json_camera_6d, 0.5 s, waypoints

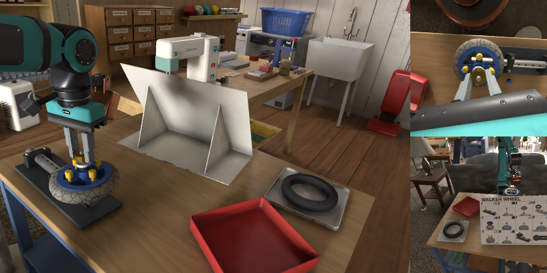R -269 37 635, -7 89 45, -92 -23 31, 31. Camera 488, 7 -89 -45
{"arm": {"position": [-0.269, 0.037, 0.635], "rotation": [-0.374, 0.394, -0.840, -0.925, -0.227, 0.306], "gripper": 0.031}}

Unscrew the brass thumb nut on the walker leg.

{"arm": {"position": [-0.269, 0.037, 0.635], "rotation": [0.726, 0.356, -0.589, -0.684, 0.280, -0.674], "gripper": 0.021}}
